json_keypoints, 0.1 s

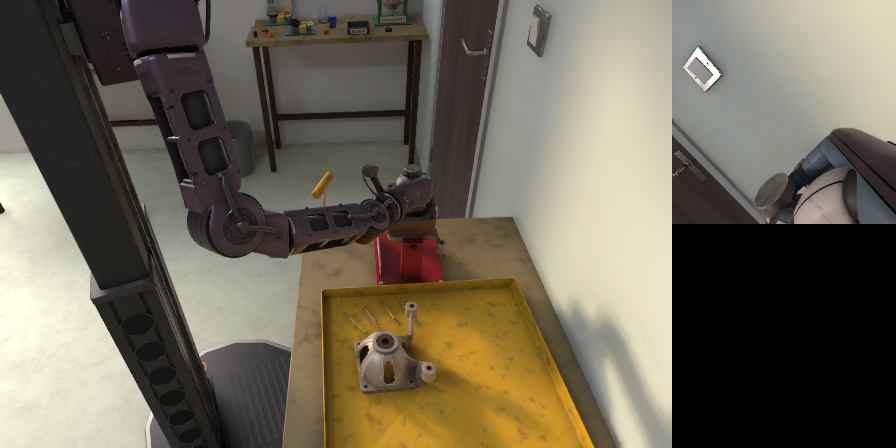R 473 -104 235, 37 92 -16, 93 -37 0, 0, tips 12 35 103, 14 43 103, 6 38 53, -9 36 47, -18 35 42. Base. Camera 53 -822 767, 26 74 -62, 93 -36 -4
{"arm": {"points": [428.5, -213.9, 254.3, 463.4, -100.3, 234.9, 481.9, -107.8, 234.8], "thumb": [12.2, 35.1, 102.6], "index": [14.3, 43.0, 103.2], "middle": [5.8, 37.6, 52.5], "ring": [-8.9, 35.5, 46.6], "little": [-18.4, 35.4, 42.4]}, "base": [0.0, 0.0, 0.000]}

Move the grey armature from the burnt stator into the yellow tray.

{"arm": {"points": [427.5, -214.0, 252.2, 462.3, -100.7, 230.6, 480.8, -108.2, 230.7], "thumb": [17.1, 62.6, 86.8], "index": [20.1, 16.7, 86.4], "middle": [5.8, 37.6, 52.4], "ring": [-9.1, 35.7, 46.5], "little": [-18.1, 35.4, 42.2]}, "base": [0.0, 0.2, 0.000]}
